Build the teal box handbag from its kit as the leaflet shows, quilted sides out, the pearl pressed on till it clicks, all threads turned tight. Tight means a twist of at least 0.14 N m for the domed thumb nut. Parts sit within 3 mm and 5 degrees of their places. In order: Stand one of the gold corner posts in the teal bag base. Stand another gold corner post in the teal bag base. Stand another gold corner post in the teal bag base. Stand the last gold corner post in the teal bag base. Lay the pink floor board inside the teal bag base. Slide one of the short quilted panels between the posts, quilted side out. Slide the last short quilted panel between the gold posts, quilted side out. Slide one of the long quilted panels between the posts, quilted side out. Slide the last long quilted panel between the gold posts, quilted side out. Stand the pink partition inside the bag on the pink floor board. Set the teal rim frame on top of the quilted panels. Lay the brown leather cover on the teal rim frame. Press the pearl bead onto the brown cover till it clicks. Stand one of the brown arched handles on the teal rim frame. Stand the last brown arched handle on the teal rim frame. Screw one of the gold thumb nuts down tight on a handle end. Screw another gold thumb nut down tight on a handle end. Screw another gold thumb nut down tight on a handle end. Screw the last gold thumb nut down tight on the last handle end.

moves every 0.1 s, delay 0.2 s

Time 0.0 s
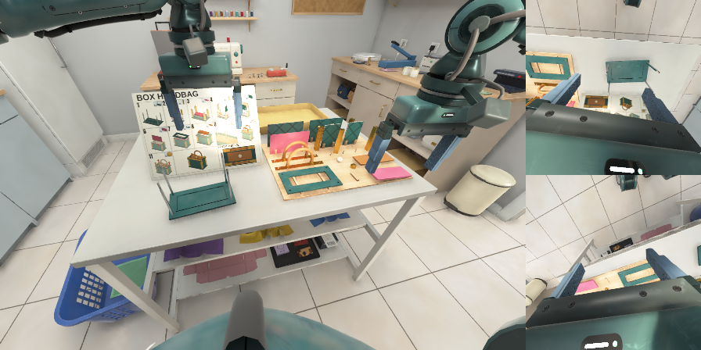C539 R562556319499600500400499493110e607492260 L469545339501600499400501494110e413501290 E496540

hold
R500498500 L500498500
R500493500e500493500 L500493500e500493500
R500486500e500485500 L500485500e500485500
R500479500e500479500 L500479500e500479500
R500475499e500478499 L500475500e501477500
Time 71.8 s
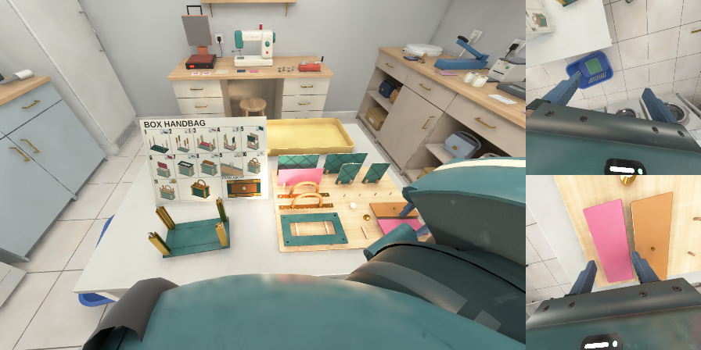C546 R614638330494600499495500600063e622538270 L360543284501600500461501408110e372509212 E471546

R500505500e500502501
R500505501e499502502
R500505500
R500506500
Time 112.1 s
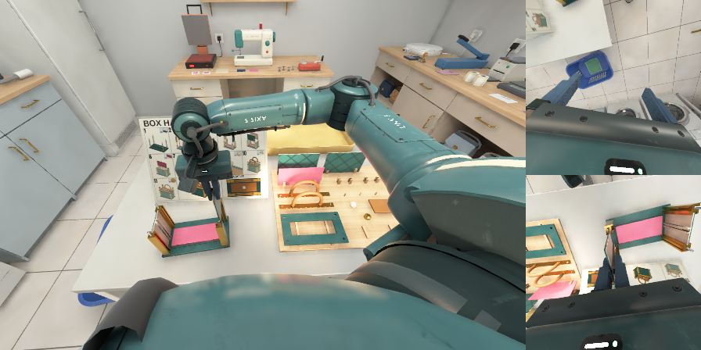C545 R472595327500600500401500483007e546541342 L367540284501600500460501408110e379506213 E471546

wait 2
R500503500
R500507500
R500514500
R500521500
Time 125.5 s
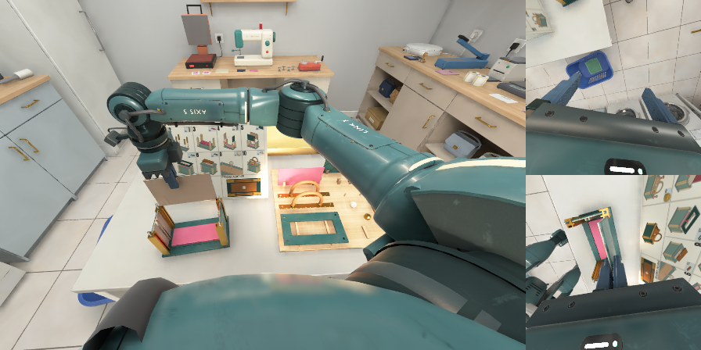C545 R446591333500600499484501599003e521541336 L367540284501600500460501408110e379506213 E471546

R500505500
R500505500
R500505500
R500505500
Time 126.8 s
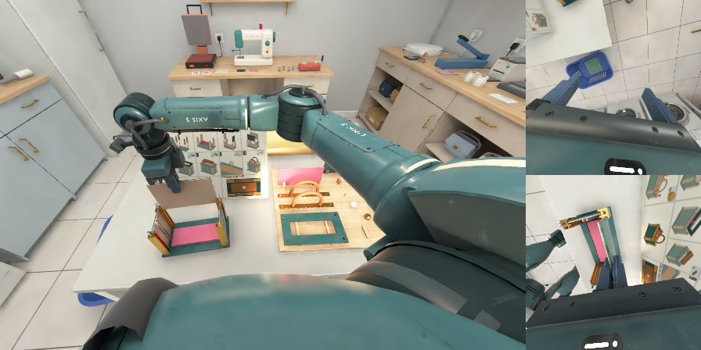C545 R446596333500600499484501599003e521543336 L367540284501600500460501408110e379506213 E471546

R500521500
R500526499
R500527499
R500527500
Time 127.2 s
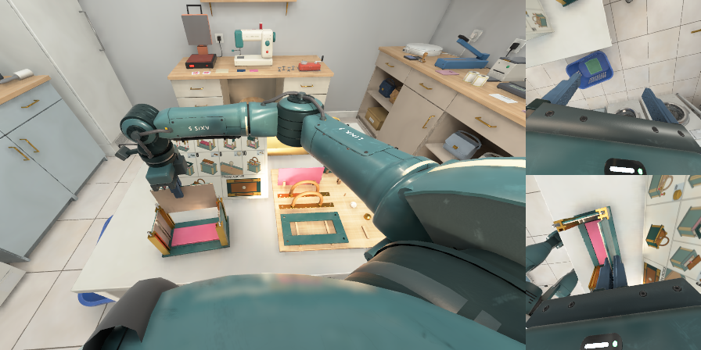C545 R446602334501600499484501599003e521546335 L367540284501600500460501408110e379506213 E471546

R500527500
R500526500
R500523500
R500517499
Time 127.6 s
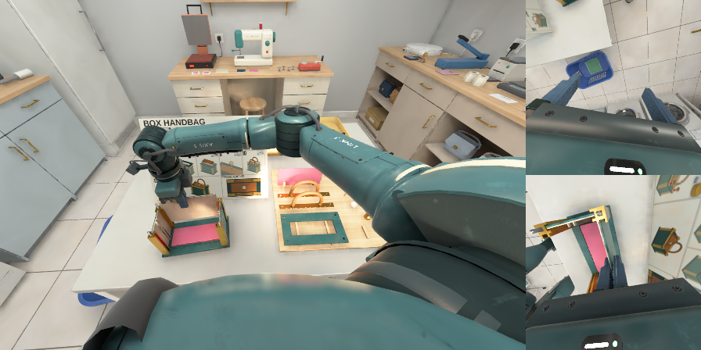C545 R446614333501600499484501599003e520551334 L367540284501600500460501408110e379506213 E471546

R500509500
R500503500
hold
hold
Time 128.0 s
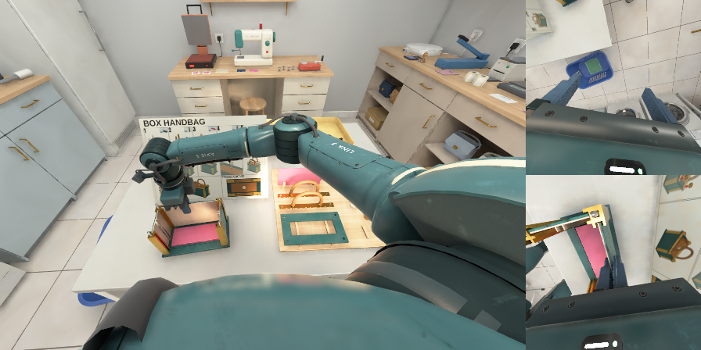C545 R446620333500600499484501599003e520555333 L367540284501600500460501408110e379506213 E471546

hold
R500500500500500500512
hold
hold
hold
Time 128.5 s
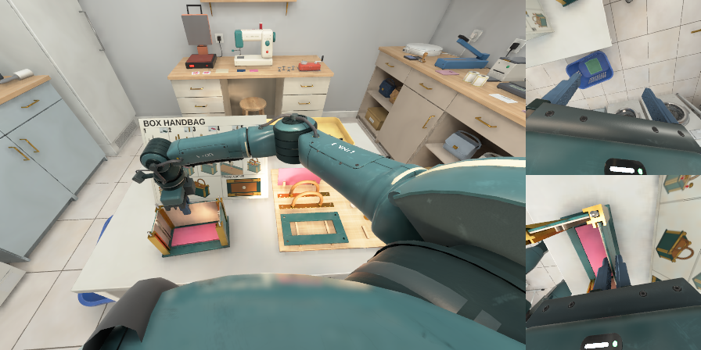C545 R446620333500600499484501599014e520555333 L367540284501600500460501408110e379506213 E471546

hold
hold
hold
R500496500
R500491500
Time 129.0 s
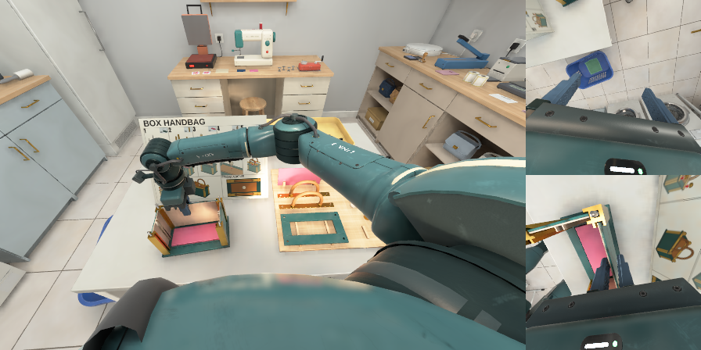C545 R446620333500600499484501599015e520555333 L367540284501600500460501408110e379506213 E471546

R500479500
R500468500
R503463502
R509467504500500500509
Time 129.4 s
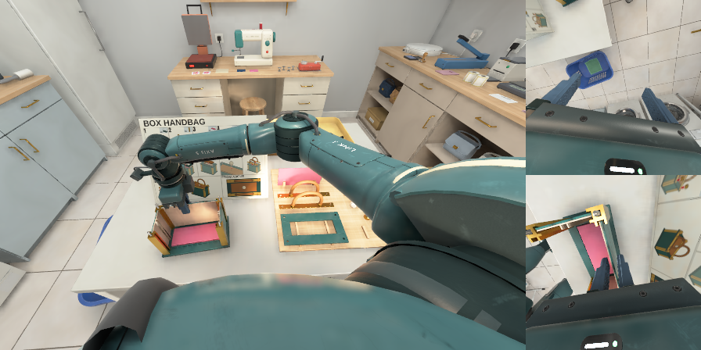C545 R446616333500600499484501599015e520553334 L367540284501600500460501408110e379506213 E471546

R519478509
R530489514500501500500
R542496519
R550499523499501499500
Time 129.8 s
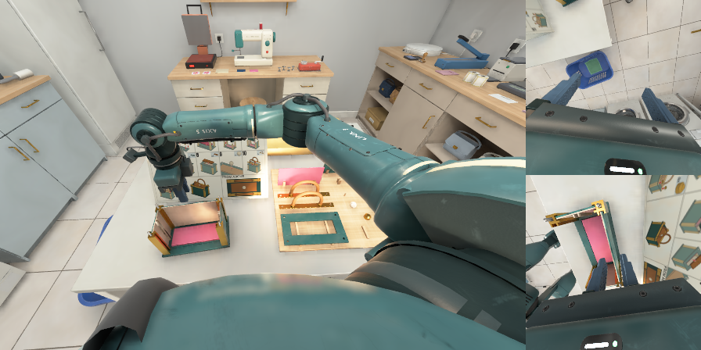C545 R450603335500600500484500599024e525547337 L367540284501600501460501408110e379506213 E471546

R554500525499502499500
R555501525
R555501524500501500500
R555500524500501500500
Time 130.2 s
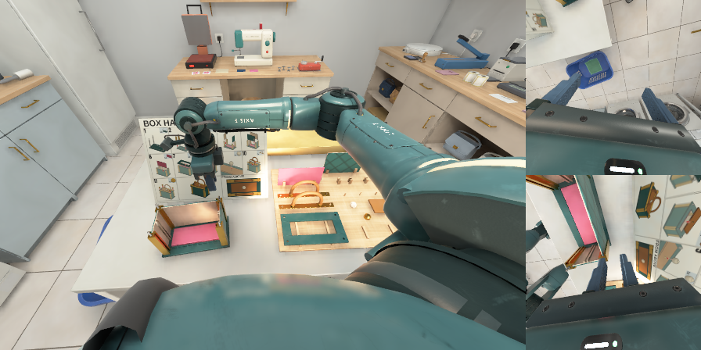C545 R469602344500600499486501599024e545546341 L367540284501600501460501408110e379506213 E471546

R554500525
R555500525500502499500
R555500525
R555500525
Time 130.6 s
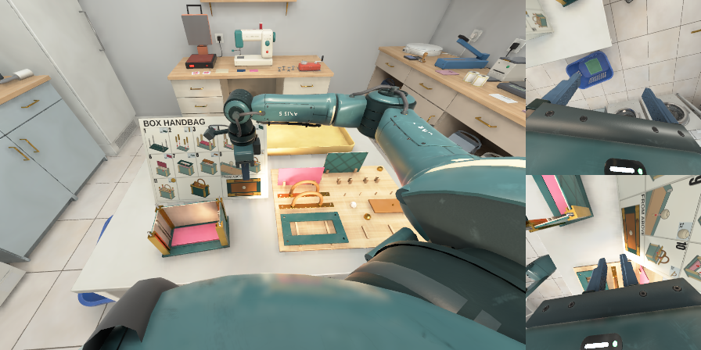C545 R493602355500600500488500599024e567545340 L367540284501600501460501408110e379506213 E471546

R554500525500501500500
R554500525500502500500
R555500525
R555500525500502499500
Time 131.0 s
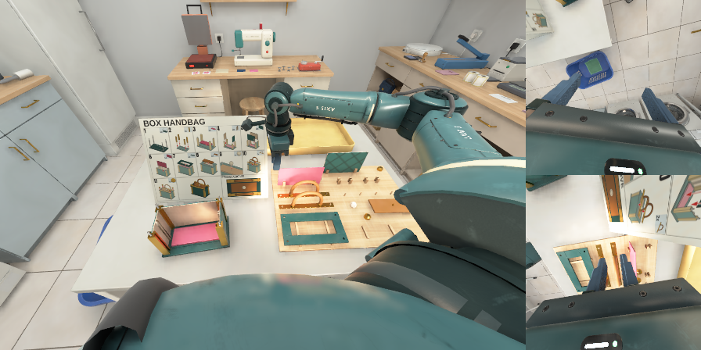C545 R516602365500600500489500599024e584544334 L367540284501600501460501408110e379506213 E471546

R555500526
R555500525500501500500
R555500525500501500500
R555500525500502499500
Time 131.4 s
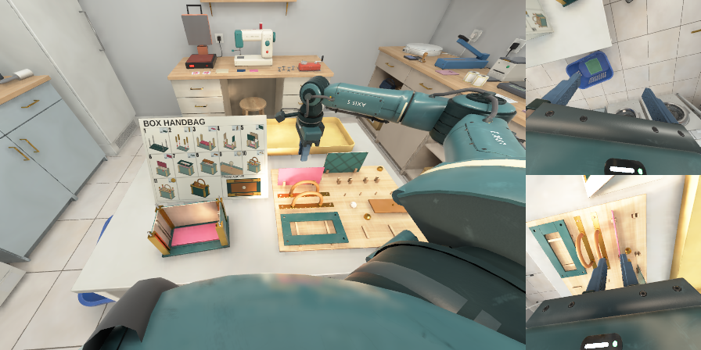C545 R540602376500600500492500600024e596542327 L367540284501600501460501408110e379506213 E471546

R554500525
R553501524500501500500
R548501522500501500500
R541503519
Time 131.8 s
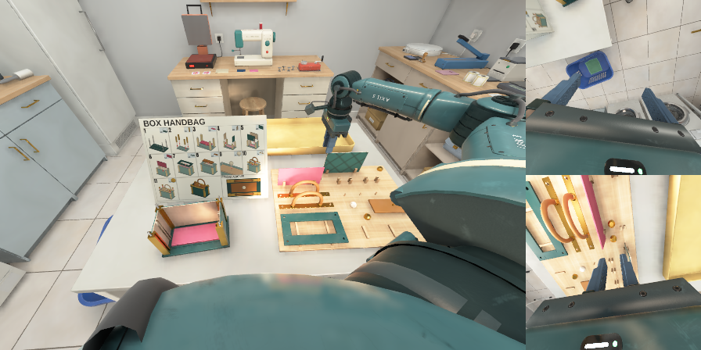C545 R563602387500600499494501600024e601541323 L367540284501600501460501408110e379506213 E471546

R528511513501501499500
R516520508e497500503
R507519503e497500504
R502512502e498504501
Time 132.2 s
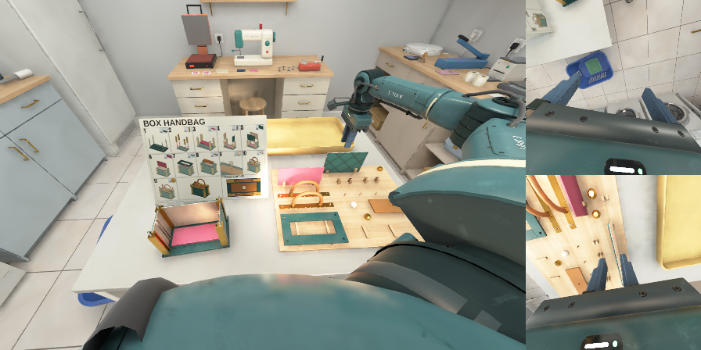C545 R580604394500600499495501600024e601542323 L367540284501600501460501408110e379506213 E471546

R500507500500500500500e499503500
hold
hold
hold
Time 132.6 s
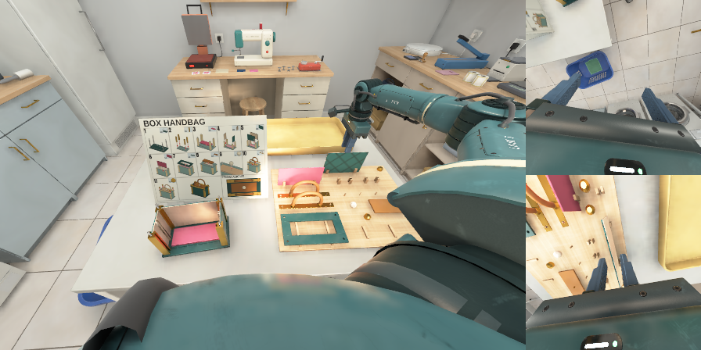C545 R582610395500600500496500600024e600543324 L367540284501600501460501408110e379506213 E471546

hold
R500502500
R499505499
R499512499501500501500
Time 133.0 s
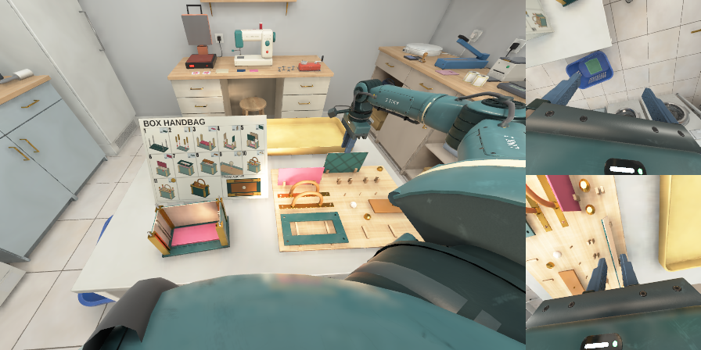C545 R582610395500600500496500600024e600543324 L367540284501600500460501408110e379506213 E471546

R499518499
R500521499
R500520500
R500514500
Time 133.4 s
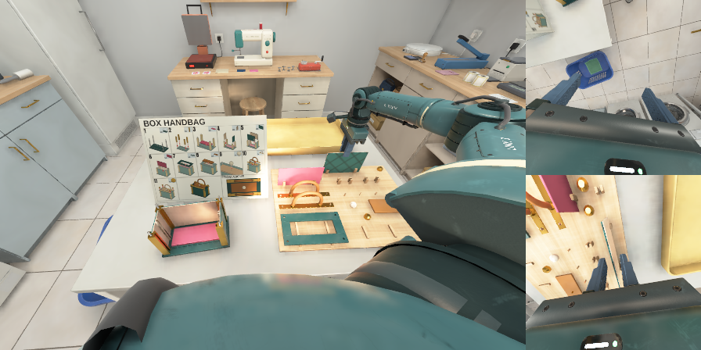C545 R582616395499600501496499600024e600544323 L367540284501600500460501408110e379506213 E471546

R500508500
hold
R500501500
R500500500500500500476
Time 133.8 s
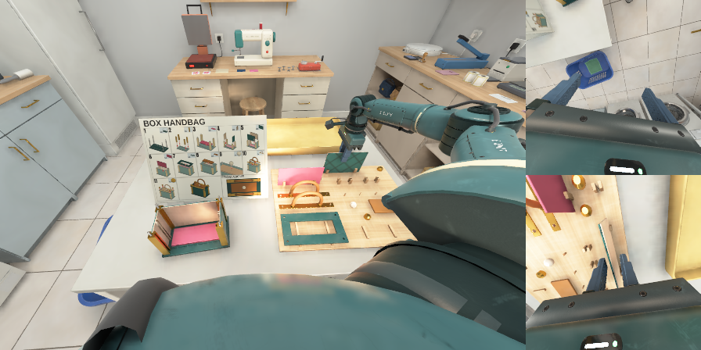C545 R582621395499600501496499600024e599546324 L367540284501600500460501408110e379506213 E471546

hold
hold
hold
hold
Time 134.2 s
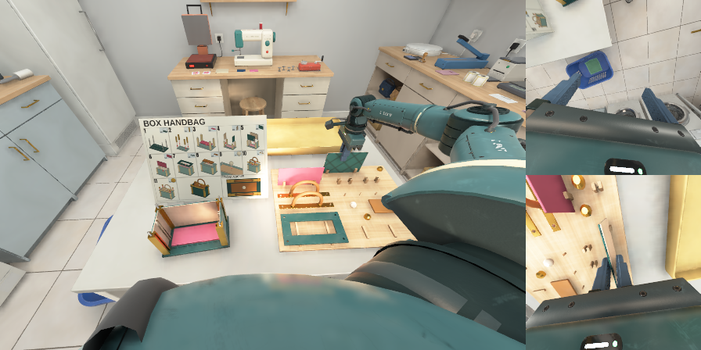C545 R582621395499600501496499600007e599546324 L367540284501600500460501408110e379506213 E471546

hold
hold
R500500500
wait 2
R500497500
R500492500
R500481500
R500471500
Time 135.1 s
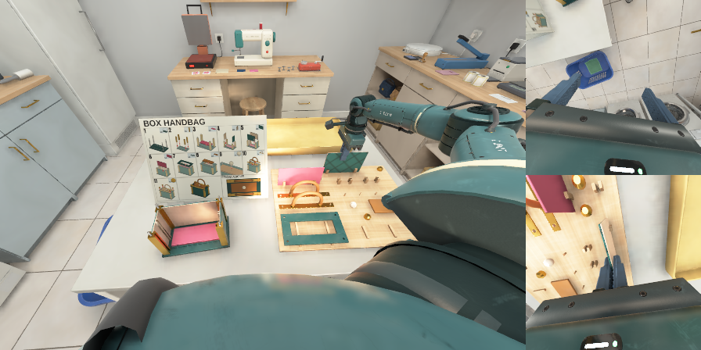C545 R582621395499600501496499600003e599546324 L367540284501600500460501408110e379506213 E471546

R497461498
R491456495
R481454489500499500500
R470455482
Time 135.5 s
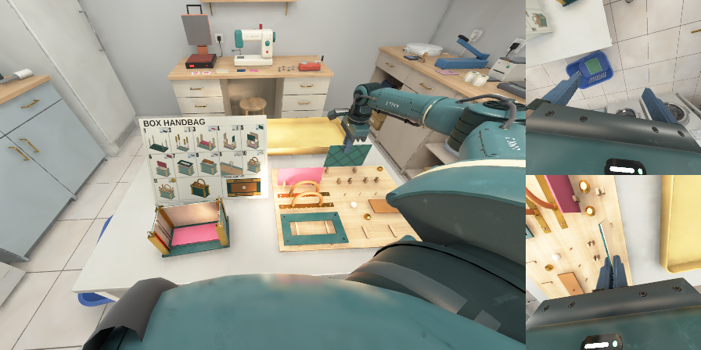C545 R581610395499600501496499600003e601543323 L367540284501600500460501408110e379506213 E471546

R459457474499499500500
R452461470499499500500
R448472468499499500500
R446483466499499500500
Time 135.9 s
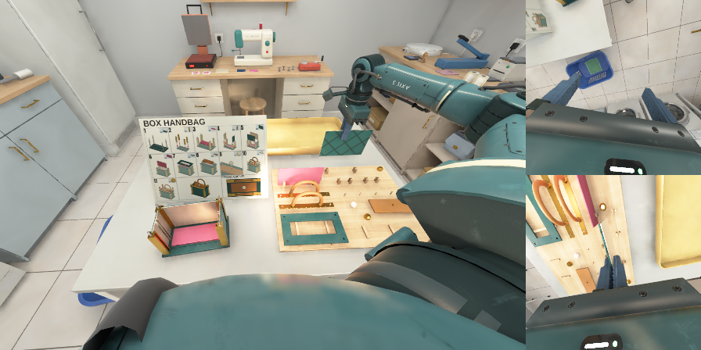C545 R569591387500600501494499600003e604538320 L367540284501600500460501408110e379506213 E471546

R445493466499498501500e491497510
R445498466
R446500467499499500500
R446501466499499500500
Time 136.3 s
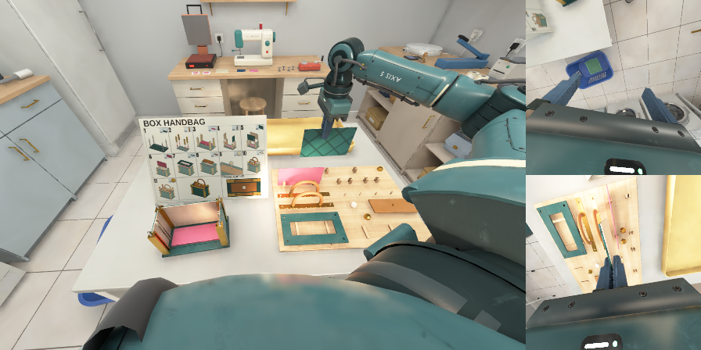C545 R550582375500600501493499600003e602537322 L367540284501600500460501408110e379506213 E471546

R446501466500498500500
R447501466e469498520
R447500467
R447499467499499501500
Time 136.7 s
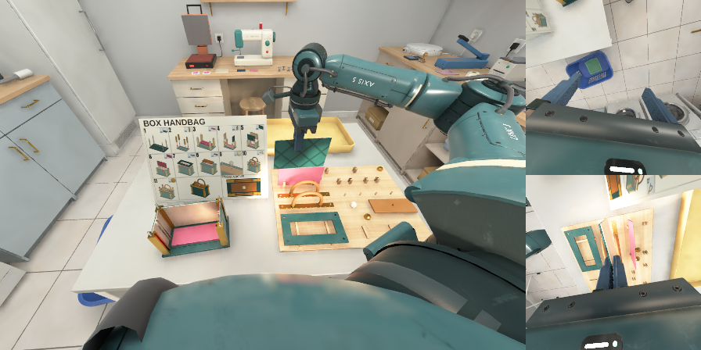C545 R525582359500600501491499600003e593537329 L367540284501600500460501408110e379506213 E471546

R447500467499498501500
R447501467500498500500
R447500467500498500500
R447500467
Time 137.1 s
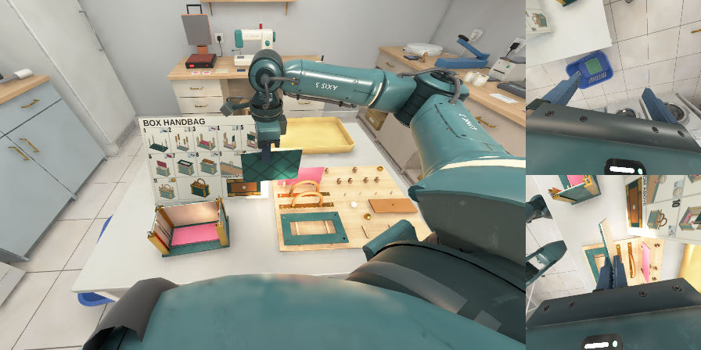C545 R502582345500600500489500599003e576537338 L367540284501600500460501408110e379506213 E471546

R447500467500499501500
R447500467500499500500e444496502
R447499467500498500500
R448499468
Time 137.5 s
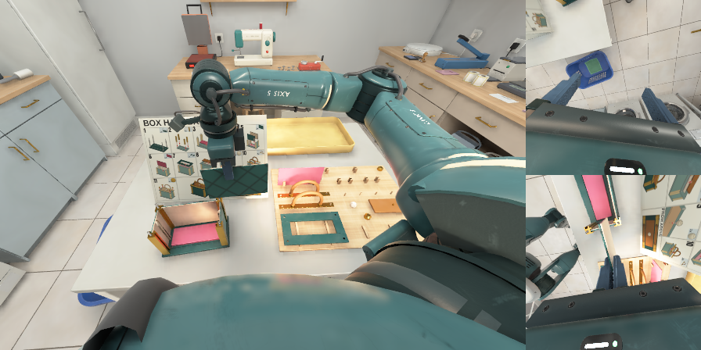C545 R480582331500600500487500599003e553537342 L367540284501600500460501408110e379506213 E471546

R453501470500499501500
R460503475500499501500
R472511482
R483519489
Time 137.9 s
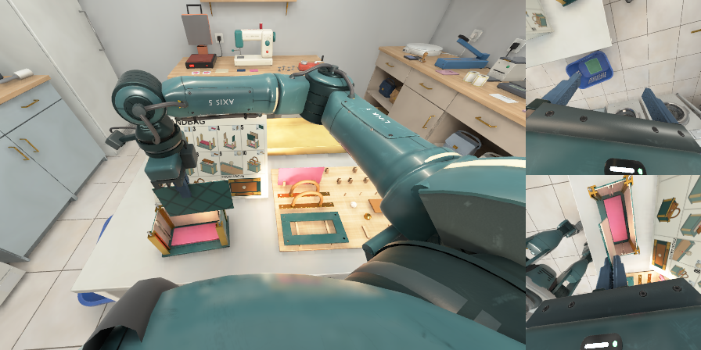C545 R458582318501600500485500599003e529536339 L367540284501600500460501408110e379506213 E471546

R492519495
R498514499
R500507500
hold
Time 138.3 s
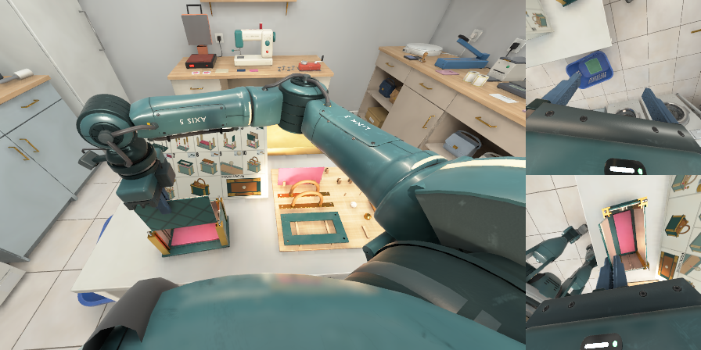C545 R449588312500600500484500599003e520539336 L367540284501600500460501408110e379506213 E471546

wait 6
R500501500
R499502500
R498504500
R498505500
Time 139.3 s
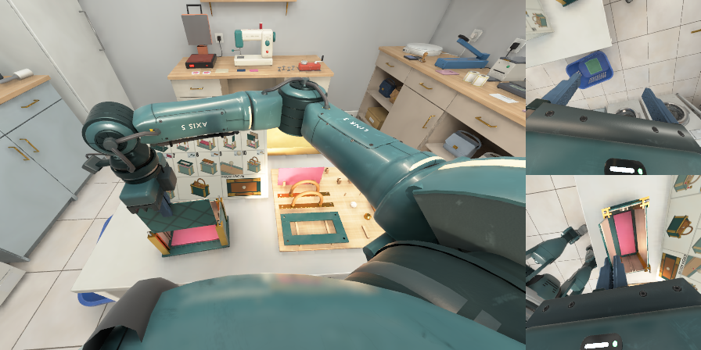C545 R449590312500600500484500599003e521540336 L367540284501600500460501408110e379506213 E471546

R499505500
R500505500500499500500
R500505500
R500505500
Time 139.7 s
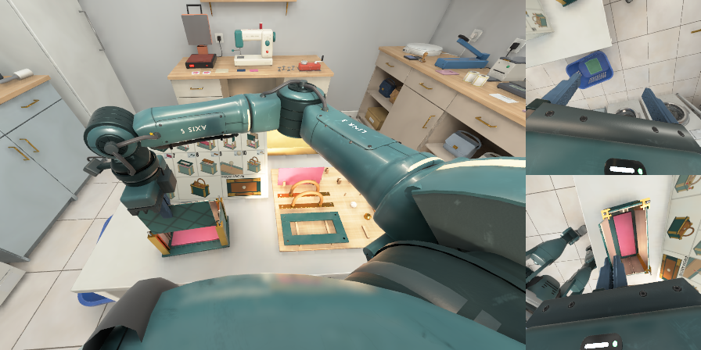C545 R449592312500600500484500599003e520541336 L367540284501600500460501408110e379506213 E471546

R500505500
R500504500
R500502500
R500501500
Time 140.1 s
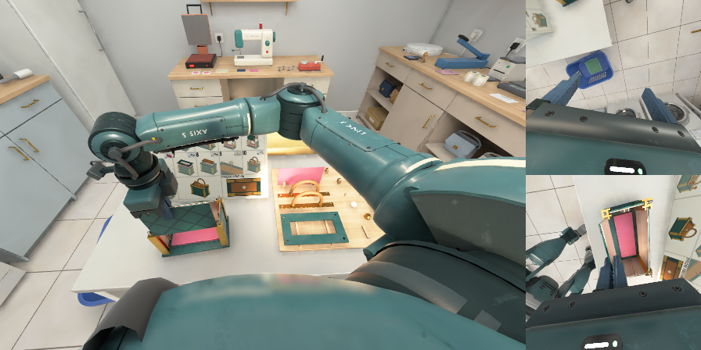C545 R449594312500600500483500599003e520542336 L367540284501600500460501408110e379506213 E471546

hold
hold
hold
R500502500
R500506500
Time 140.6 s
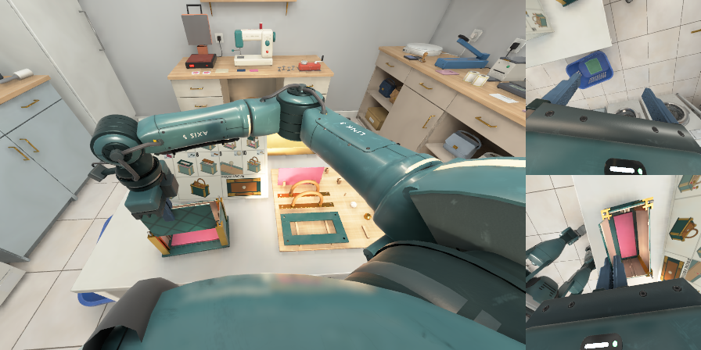C545 R449595312500600500483500599003e520542335 L367540284501600500460501408110e379506213 E471546

R500514500
R500521500
R500526500
R500527500
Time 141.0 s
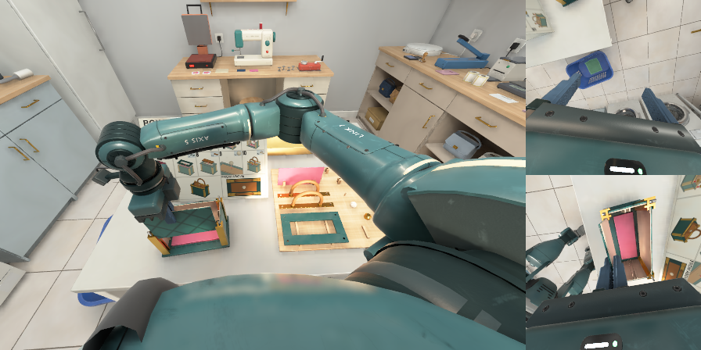C545 R449599312500600500484500599003e520544335 L367540284501600500460501408110e379506213 E471546

R501528499
R500527499
R500526500
R500523500
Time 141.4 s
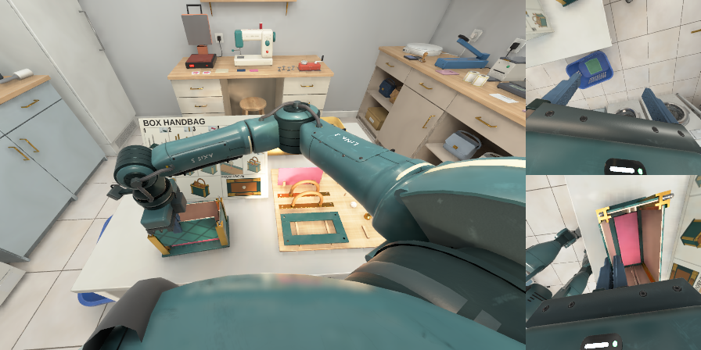C545 R449611312500600500484500599003e520549335 L367540284501600500460501408110e379506213 E471546

R500516500
R500509500
R500503500
hold
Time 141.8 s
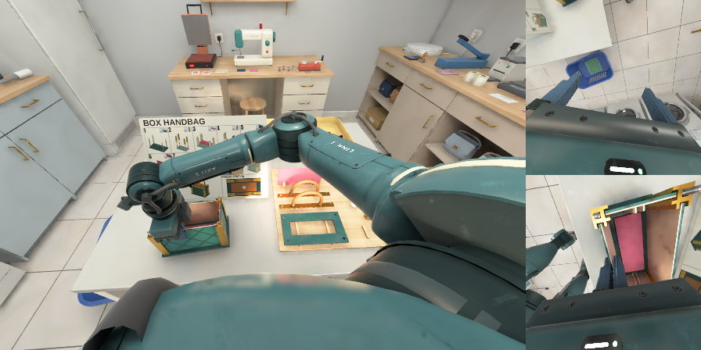C545 R449619312500600500484500599003e520554333 L367540284501600500460501408110e379506213 E471546

R500500500
hold
R500500500500500500512
hold
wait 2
